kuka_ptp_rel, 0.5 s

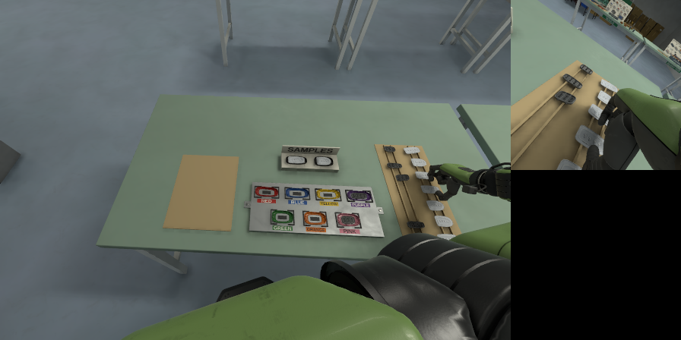R joints -56 84 61 20 101, 275 -678 21, -3 5 -100, 95 -32 -4, 22, tips 17 21 106, 17 73 108, 7 43 74, -10 40 66. Torso joints 707. Base. Camera 117 -21 665, 52 -16 -84, -29 -96 0

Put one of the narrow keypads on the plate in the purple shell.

PTP_REL {A1 1.58, A2 -2.15, A3 4.58, A4 -10.01, A5 -4.94}
GRIP(21.6)
SET_torso({t1 0.9})
